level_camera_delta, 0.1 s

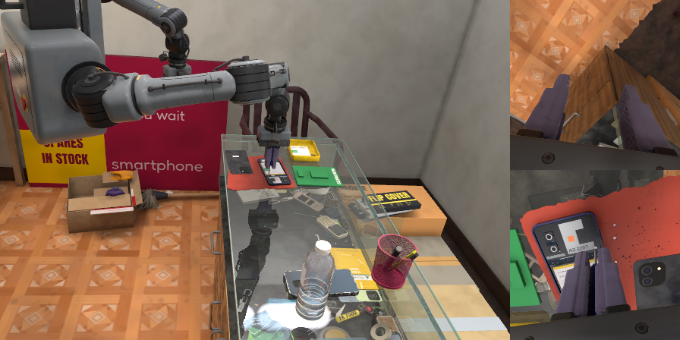R 114 703 1266, 1 100 0, -98 1 -17, 9. L -235 662 1649, 0 100 -1, 83 0 56, 50. Base. Camera 1723, 5 50 87, 100 -9 0

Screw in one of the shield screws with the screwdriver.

R499502500501560501491 L500500500 B500500500
